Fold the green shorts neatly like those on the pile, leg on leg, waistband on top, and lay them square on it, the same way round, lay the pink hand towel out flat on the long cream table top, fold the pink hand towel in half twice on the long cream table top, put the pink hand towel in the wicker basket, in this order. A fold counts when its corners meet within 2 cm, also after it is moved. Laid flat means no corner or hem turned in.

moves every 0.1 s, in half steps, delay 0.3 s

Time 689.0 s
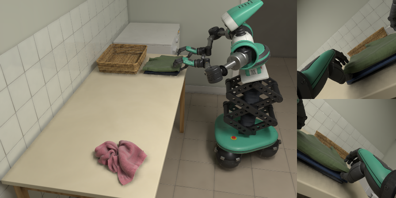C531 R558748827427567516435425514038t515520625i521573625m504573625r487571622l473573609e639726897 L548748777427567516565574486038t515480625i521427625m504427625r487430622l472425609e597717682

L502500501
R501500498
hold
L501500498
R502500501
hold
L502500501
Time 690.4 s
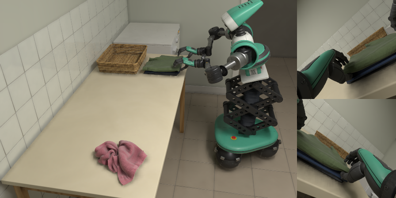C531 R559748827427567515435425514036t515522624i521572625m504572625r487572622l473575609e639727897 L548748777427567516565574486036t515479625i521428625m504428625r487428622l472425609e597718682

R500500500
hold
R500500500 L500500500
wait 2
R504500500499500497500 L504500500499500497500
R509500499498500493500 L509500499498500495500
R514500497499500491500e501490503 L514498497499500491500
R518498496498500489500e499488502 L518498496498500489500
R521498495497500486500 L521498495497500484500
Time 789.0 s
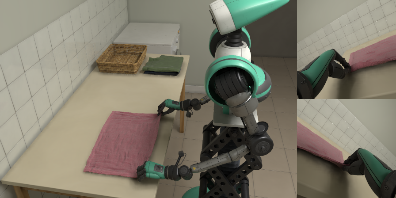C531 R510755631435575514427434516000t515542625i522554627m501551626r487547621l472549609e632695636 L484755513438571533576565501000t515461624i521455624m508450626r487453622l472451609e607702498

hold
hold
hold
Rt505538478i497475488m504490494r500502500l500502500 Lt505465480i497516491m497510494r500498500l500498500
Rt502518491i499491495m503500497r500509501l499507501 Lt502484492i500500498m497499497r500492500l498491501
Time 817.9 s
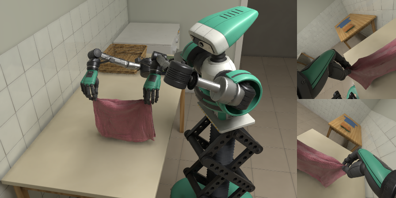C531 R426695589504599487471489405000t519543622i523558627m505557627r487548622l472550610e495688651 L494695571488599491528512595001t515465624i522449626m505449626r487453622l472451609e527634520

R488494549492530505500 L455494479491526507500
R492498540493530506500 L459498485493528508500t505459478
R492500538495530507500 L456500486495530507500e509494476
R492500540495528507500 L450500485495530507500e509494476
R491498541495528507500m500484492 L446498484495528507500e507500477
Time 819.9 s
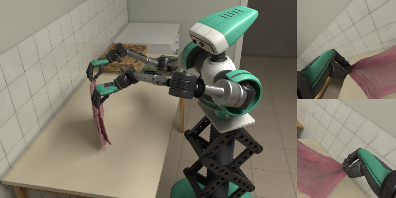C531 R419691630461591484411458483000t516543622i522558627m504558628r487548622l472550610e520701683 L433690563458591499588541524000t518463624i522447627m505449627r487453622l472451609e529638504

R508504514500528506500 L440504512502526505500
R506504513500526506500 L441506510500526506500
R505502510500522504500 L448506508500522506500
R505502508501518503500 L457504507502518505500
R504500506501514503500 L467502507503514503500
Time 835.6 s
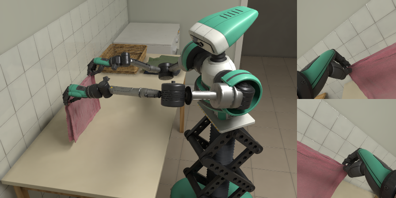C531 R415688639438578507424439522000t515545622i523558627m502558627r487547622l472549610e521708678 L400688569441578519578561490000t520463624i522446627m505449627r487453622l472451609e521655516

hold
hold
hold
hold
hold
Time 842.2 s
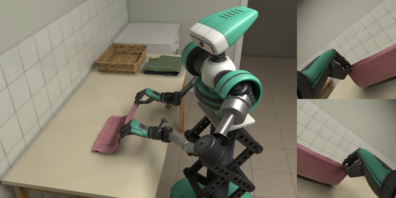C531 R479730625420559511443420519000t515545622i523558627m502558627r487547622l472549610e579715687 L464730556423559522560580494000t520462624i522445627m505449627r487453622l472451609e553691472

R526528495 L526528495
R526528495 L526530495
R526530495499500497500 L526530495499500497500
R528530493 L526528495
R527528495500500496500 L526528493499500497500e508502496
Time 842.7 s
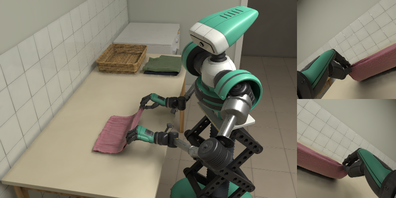C531 R487738624421561511442421519000t515545622i523558627m502558627r487547622l472549610e583714686 L472738554423560522561579494000t520462624i522445627m505449627r487453622l472451609e557694471

R526528495500500496500 L526528493500500496500
R526528495498500495500 L526528495500500496500
R527528495498500493500 L527528495498502493500
R526526495500500494500 L526526495498502493500
R523524496500500494500 L521524495498500495500
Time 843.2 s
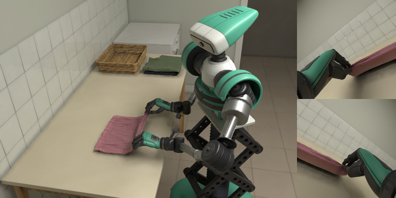C531 R494746622423563511440423520000t515545622i523558627m502558627r487547622l472549610e587714685 L479746552425562522563578493000t520462624i522446627m505449627r487453622l472451609e560696470

R518520496498500495500 L518520496500500496500
R514514497498498495500 L514514497500500496500
R510508497 L510510497
R504504500501500498500 L504506500499500497500
hold
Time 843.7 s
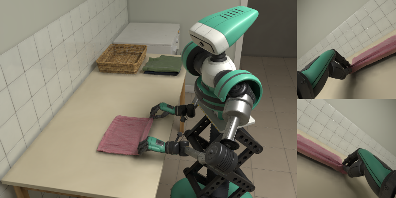C531 R500753621426567510436426521000t515545622i523558627m502558627r487547622l472549610e589713684 L485753551429567521567574492000t520462624i522446627m505449627r487453622l472451609e564698469

L500498500
hold
hold
Rt505532481i496472487 Lt501462479i496529485
Rt504521489i497481492m503490494r500506500l499505500 L500498500t499473488i497519492m499507495r500494501l499494501
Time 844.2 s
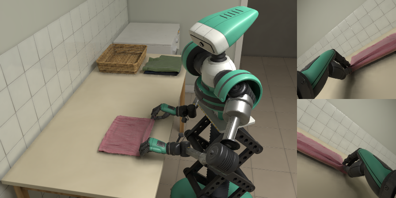C531 R501754621427568509435427521000t515545622i523558627m502558627r487547622l472549610e590713684 L486754551430568521568573492000t520462624i522446627m505449627r487453622l472451609e564698469

Rt501497499i498501498m502504497r499516501l498516501 Lt496497498i499499498m499491498r499486501l498486501
Rt500479502i498512498m502513498r499526502l500524500 Lt495515501i499485499m500483499r500478500l500479500
Rt500475503i498513498m501513498r500517500l501518500 Lt493518501i497486498m501484500l501481499
Rt500477503i499512499m500511500r501508498 Lt495519501i497485498m501483500r501492499l502489499
Rt500491501i500505500m500504500r501503498l501504499 Lt499507500i499493499m500492499r500494499l501494499
Rt500499500 Lt500501500i499498500m500497500r500496500
Ri500499500m500499500
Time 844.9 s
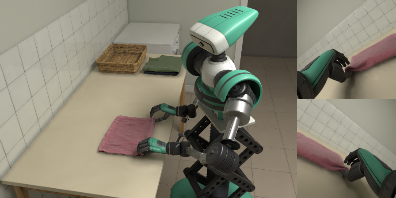C531 R501754621427568509434427521030t515525624i521570625m504570625r487570623l472571610e590713684 L486754551430568521568573492028t515475625i522432625m504433626r487432622l472429610e564698469

hold
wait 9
R504498500 L503498497
R508496501 L508496496
R515494501 L513494494
R518494503 L517494494
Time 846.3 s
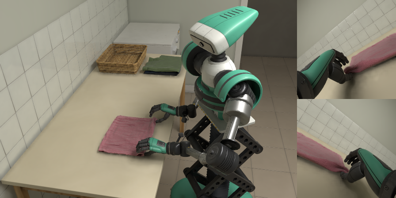C531 R501754621427568509434427521036t515521624i521572625m504572625r487572621l472574609e590713684 L486754551430568521568573492036t515479625i521428625m504428626r487427622l472425609e564698469

R521492501 L520492493
R523492502 L520492493
R525492503 L521492491e511488489
R523492502 L521492491
R519492501 L517492494
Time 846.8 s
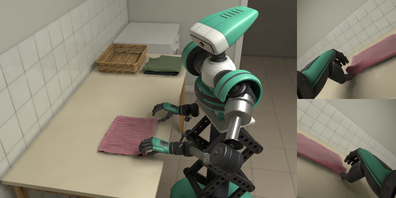C531 R506753621427568509434427521036t515521624i521572625m504572625r487572621l472574609e591711685 L491753549430568521568573492036t515479625i521428625m504428626r487427622l472425609e567697467

R515494501 L515494495
R510498502 L510498495
R506498500 L505498498
hold
hold
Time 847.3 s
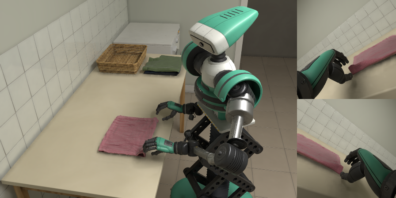C531 R511751621427568509434427521036t515521624i521572625m504572625r487572621l472574609e593708687 L495751547430568521568573492036t515479625i521428625m504428626r487427622l472425609e571694464

L500500500
hold
R499500502t500497500i500503500m500503500r500503500l500503500 Lt500502500i500497500m500498500r500498500l500498500
R495498509500498500500t500492500i500508500m500509500r500509500l501507500 L497494501501502498500t500508500i500492500m500492500r500492500l500492500
R489494517500496500500t500488500i500512500m500512500r500512500l501510500 L492488504500504496500t500512500i500488500m500488500r500488500l500489500
R482492525500494500500 L487480506496506492500
R475490533500492500500 L483476511497506490500l500495500
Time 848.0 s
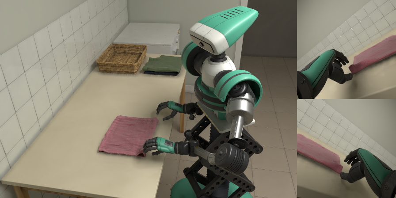C531 R512751622427568509434427521039t515520624i521574625m504574625r487574621l472576609e594708687 L496751547430568521568573492038t515480625i521427625m504427626r487426622l472424609e571694464

R462488539501490498500l499503500e451456546 L480472520496508488500
R450488541499490497500e440452546 L474470529497510486500
R442490536500490500500 L474476535496510483500
R440490529501488498500 L475484538496510483500
R450492520502480494500 L481490533496510488500e459484512
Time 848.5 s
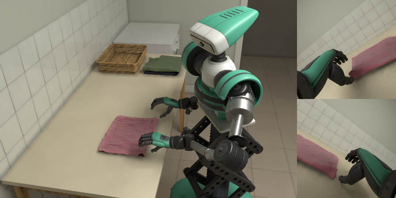C531 R504748630427569504433428515060t515509624i521584625m504584625r487585621l473586609e586699696 L492745550438575523574566485060t515491625i521416625m504416626r487415622l472413609e570690463

R462494511503476493500 L488496527497508490500
R473498505502480494500e459450519 L492498521498504493500
R480496503501484496500e498472506 L494496517499502497500
R484496503501488496500e565506492 L496498516499504497500
R484498503501488496500e642546464 L498500516499504497500
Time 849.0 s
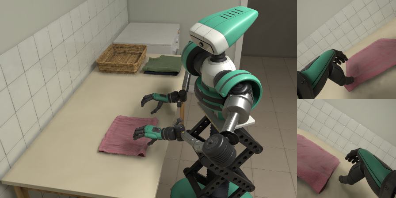C531 R491747635431572492428431503061t515509624i521585625m504584625r487585621l472587609e567685706 L487742559450582526580556477060t515491625i521416625m504416626r487415622l472413609e560685466

R481496506503486497500e648556447 L497498520498504495500
R471496508504478495500e579530466 L494496532498504495500
R460498509504472491500e508506495 L493500542496506492500
R452498508502470490500e479498509 L490500550496506492500
R453498506504470491500e468500511 L489498551496506492500
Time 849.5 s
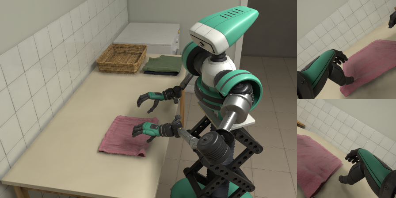C531 R486746636436575484425434492061t515509624i521585625m504584625r487585621l472587609e588688700 L486742564453585526581553473060t515491625i521416625m504416626r487415622l472413609e555684468

R457496505504470491500e458496514 L493498553496508492500
R458496503503470493500e455504511 L497498554496508492500
R458496503504470491500 L495496554496506492500
R460498504504470491500 L493498553497506490500
R463498503504472491500 L491500552497508490500e465492542
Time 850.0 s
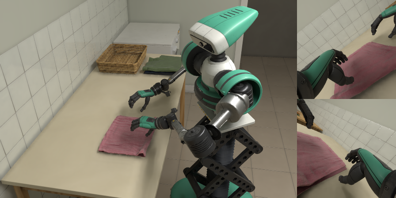C531 R474746637449581470426441468061t515509624i521585625m504584625r487585621l472587609e583688702 L485742578461589526582546466060t515491625i521416625m504416626r487415622l472413609e544683477

R468498501504472491500 L493498553498508493500e465488542
R471498498505470491500e444506502 L495498552498506495500e468490546
R469500497505470491500 L495500554498504495500e472498547
R468502494507470494500 L493502557499504497500e473502550
R471504493508470495500 L495506558499504497500
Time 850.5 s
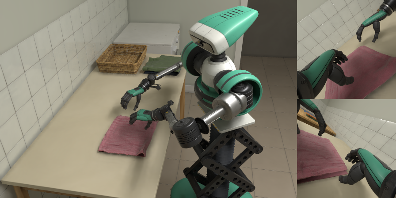C531 R465746637466586461433449446061t515509624i521585625m504584625r487585621l472587609e572694702 L483742592470592525583539460060t515491625i521416625m504416626r487415622l472413609e533681488

R471504491508470495500 L495508558499504497500
R470506489508470496500 L495510560499504497500
R472510489510472497500 L495514558499504497500e483508558
R474510488510472495500 L495514558499504497500e485506556
R475510486508470495500 L495514558499504497500e489508558
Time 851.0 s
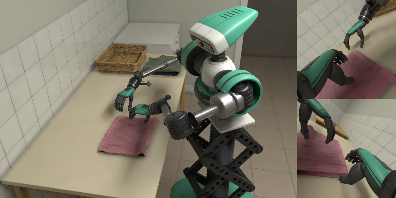C531 R457747636483590460449458426061t515509624i521585625m504584625r487585621l472587609e553693702 L482744608474593524583535456060t515491625i521416625m504416626r487415622l472413609e526682502

R478508483508472496500 L497514554499502497500e493516553
R483506483507476498500 L499514547499502497500e502528541
R489506485505480498500 L499512536e506536530
R492504488505486498500 L498508527500502500500e507528522
R496504492503490499500 L500506517e505520515
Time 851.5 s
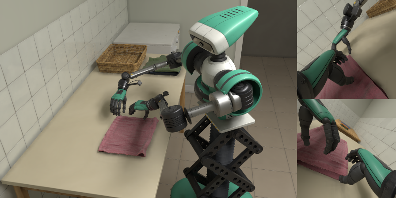C531 R451750632497594465469466411061t515509624i521585625m504584625r487585621l472587609e537697695 L481748624477594524582532453060t515491625i521416625m504416626r487415622l472413609e523684517

L501500509e504510506
hold
hold
L501500498
hold
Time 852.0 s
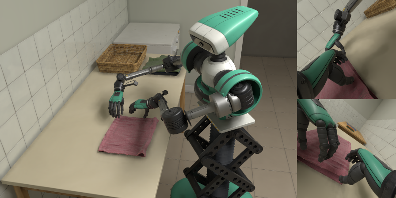C531 R450752630501595467478469408061t515509624i521585625m504584625r487585621l472587609e530701690 L481750629478595524582531452060t515491625i521416625m504416626r487415622l472413609e524691523

hold
R500500500 L500502500
R500502500 L498504499e505514498
R498506499503500499500 L499506497498500499500e508522496
R498506499 L499506497e508522496
R499508497 L498508499e509520499
R501510498 L498510499e511520500
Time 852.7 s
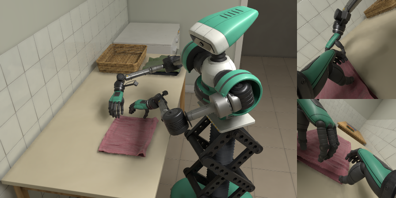C531 R450752630501595468478469408061t515509624i521585625m504584625r487585621l472587609e531701690 L481751629478595524582531452060t515491625i521416625m504416626r487415622l472413609e525692522

R500508500 L498510499e509518499
R500508500500502500500 L499510497e509518499
R500506500 L499506497e509518499
R500502500 L498502499e509516499
R500502500 Le506510500
